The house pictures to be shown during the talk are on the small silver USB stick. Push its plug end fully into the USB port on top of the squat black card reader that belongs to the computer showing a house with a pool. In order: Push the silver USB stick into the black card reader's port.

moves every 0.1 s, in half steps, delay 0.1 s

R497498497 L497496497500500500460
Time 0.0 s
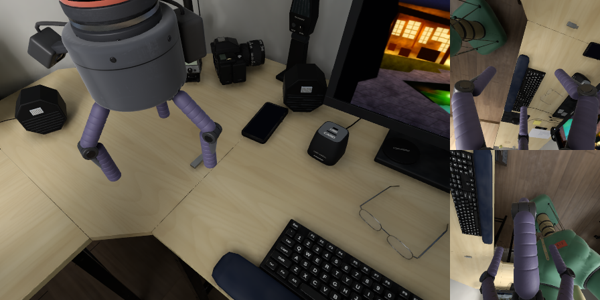C549 R534560199500600500512500401102e475463145 L478557301500600500488500599102e413450264

L498502504500500500460
L498514517500498500460
L498530535500496500460
R499496498 L498544551500496500460
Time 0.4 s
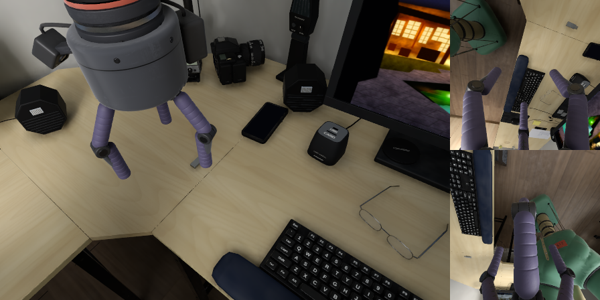C549 R534561199500600500512500401102e475463145 L478560304500600500487500599070e415451266

L499556568502494499472
L498570582502492499500
L498580595502488499500
L499588602502488499500
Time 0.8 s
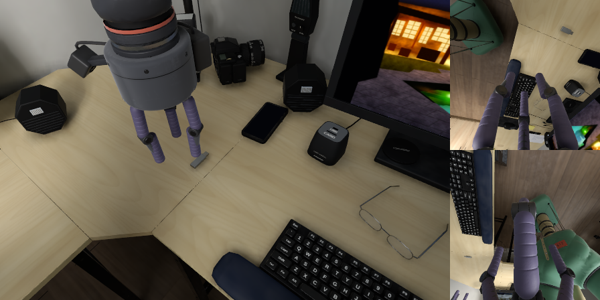C549 R534560199500600500512500401102e475463145 L479571317500600499483501598042e424456275

L499592605503486500500
L499596605503486500500
L499596602503486500500
L498594598503488500500
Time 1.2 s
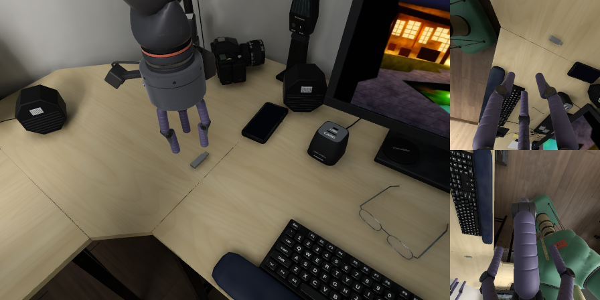C549 R534560199500600500512500401102e475463145 L478588336500600499475501597042e433468289

L499588589503488500500
L498582579503490500500
L499574568502492499500
L499564558502494499500
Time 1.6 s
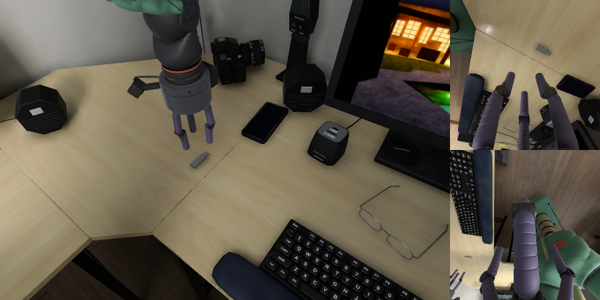C549 R534560199500600500512500401102e475463145 L478603350500600499469501595042e438482301

L499554545
L498546533
L498536520
L499524511
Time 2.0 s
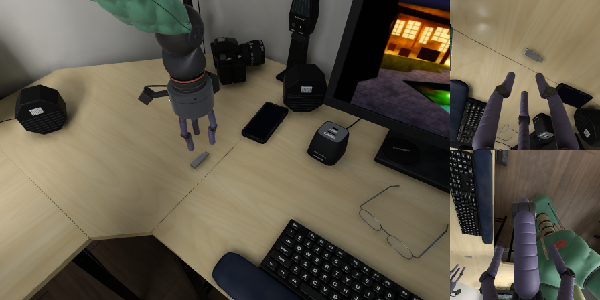C549 R534560199500600500512500401102e475463145 L478613357500600499467501594042e440491306

L498512504
L498504501
L499500498
hold
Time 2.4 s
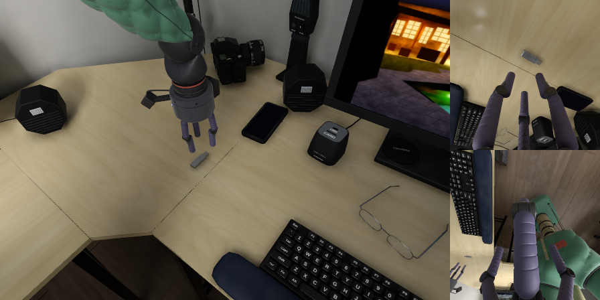C549 R534560199500600500512500401102e475463145 L478615358500600500467500594042e441493307

hold
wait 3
L496492495
hold
hold
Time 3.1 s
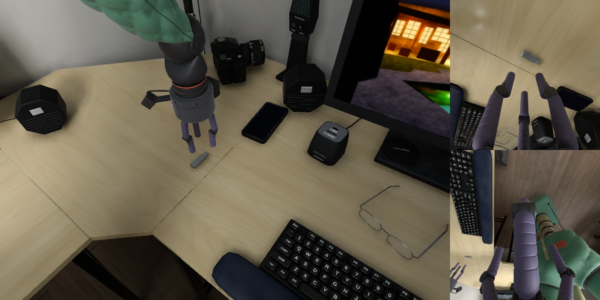C549 R534560199500600500512500401102e475463145 L478615358500600500467500594042e441492307

hold
hold
L493508501
L486522502
L477542504
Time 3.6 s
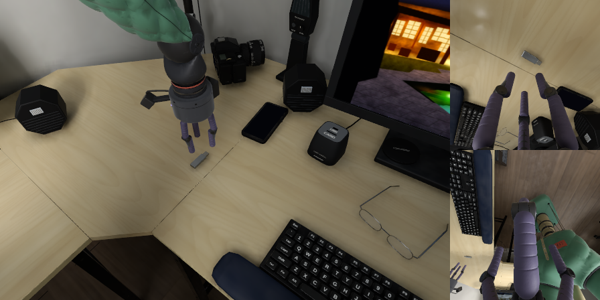C549 R534560199500600500512500401102e475463145 L477616358500600500467500594042e440493308

L471554506500502500500
L471560506
L474558506502504499500
L483554504
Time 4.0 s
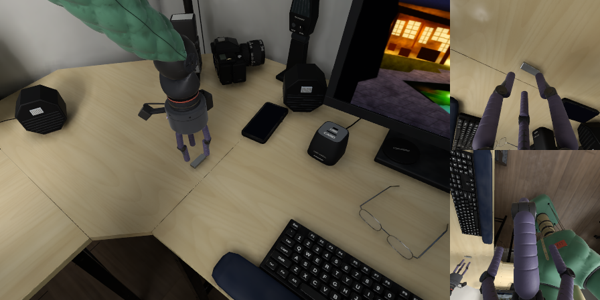C549 R534560199500600500512500401102e475463145 L473626359500600499468501595042e440500311

L487548503
L494540499
L497532500
L499522498
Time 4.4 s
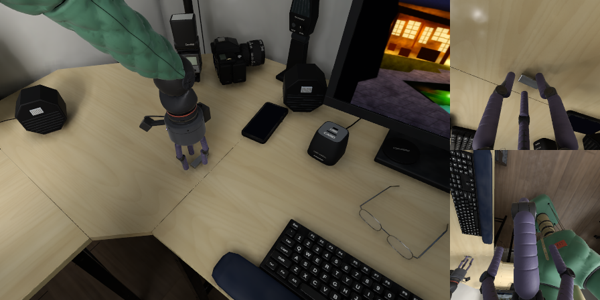C549 R534560199500600500512500401102e475463145 L472634360500600500469500595042e440506313

L499512498
L497504497
L499500498
hold
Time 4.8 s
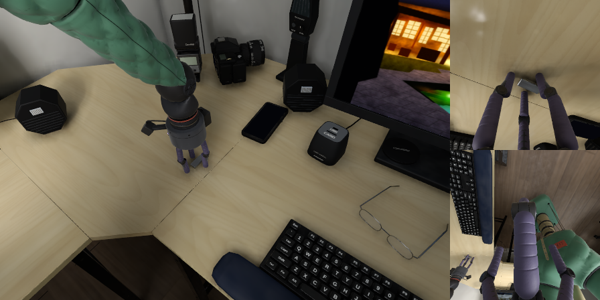C549 R534560199500600500512500401102e475463145 L472636360500600500469500595042e441507313

hold
L497502497
L497506497
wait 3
L497506497500500500490
L497506497500500500490
L497506497500500500490
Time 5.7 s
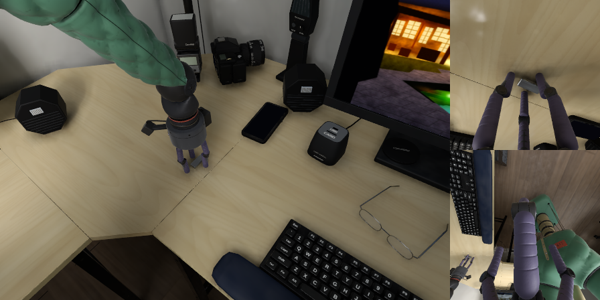C549 R534560199500600500512500401102e475463145 L472636360500600500469500595042e441507314

hold
L497506497500500500460
hold
hold
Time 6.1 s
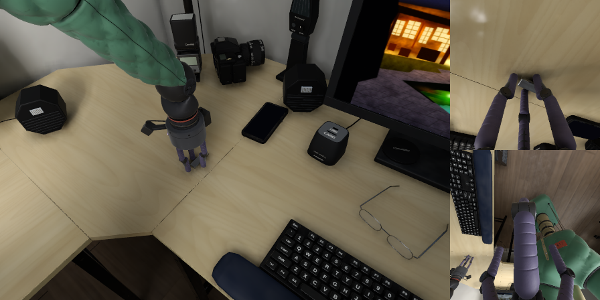C549 R534560199500600500512500401102e475463145 L472636360500600500469500595023e441508314

hold
hold
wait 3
L500488497502500499500
L503468497503500497500
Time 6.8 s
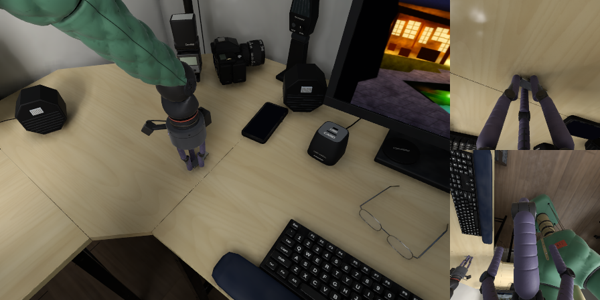C549 R534560199500600500512500401102e475463145 L472636360500600500469500595021e441507314

L513442500506494492500
L523422499508486488500
L534418500509470480500
L544422500510456474500
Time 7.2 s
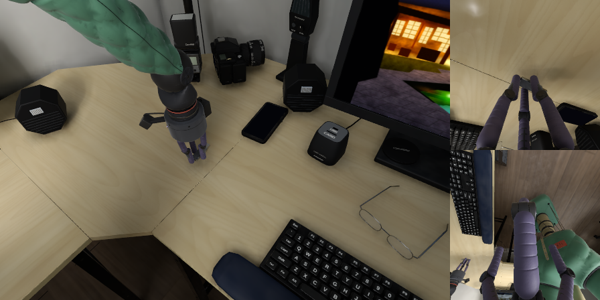C549 R534560199500600500512500401102e475463145 L475626360506600505462498592021e439498310

L549430503509446470500
L552438503507442468500
L555444504507440468500
L557448502506440466500
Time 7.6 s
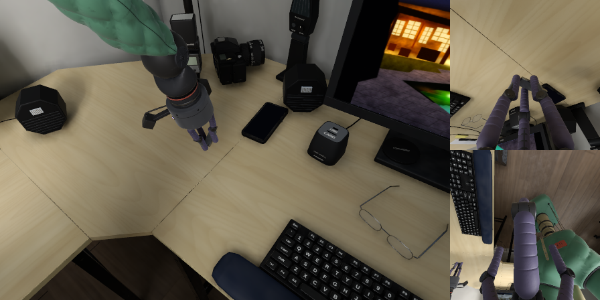C549 R534560199500600500512500401102e475463145 L484615361521597514434503575021e437490306

L558452504503440466500
L555458504502442465500
L555462504500442466500
L555464504499442464500
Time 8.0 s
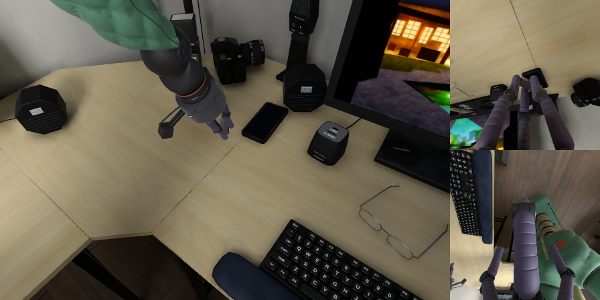C549 R534560199500600500512500401102e475463145 L494608362532591526414517547021e438486303

L557464502498442463500
L555468501497444461500
L555470501495444460500e520494499
L555470504494446458500e520500499
